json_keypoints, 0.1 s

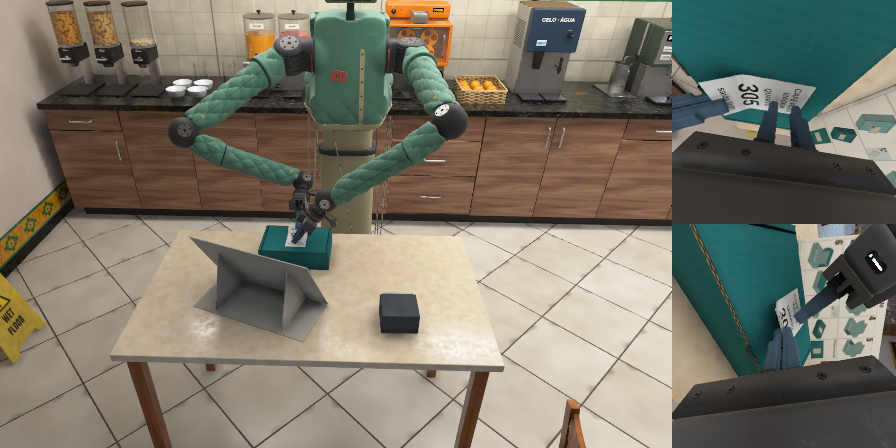R 523 -202 104, 87 -5 -50, 50 -3 87, 0. L 606 -206 101, -2 -57 -82, 100 -6 2, 18. Base. Camera 2132 -43 1136, -84 -1 -54, -1 100 1
{"right": {"points": [419.5, -196.0, 163.5, 518.3, -201.6, 94.8, 528.3, -202.2, 112.3]}, "left": {"points": [608.3, -137.0, 199.9, 624.9, -206.7, 101.8, 586.9, -204.5, 101.1]}, "base": [0.0, 0.0, 0.000]}

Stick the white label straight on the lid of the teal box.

{"right": {"points": [419.5, -196.2, 163.9, 518.3, -201.6, 95.3, 528.3, -202.2, 112.6]}, "left": {"points": [607.9, -137.7, 192.1, 624.7, -207.5, 94.1, 586.7, -205.3, 93.4]}}
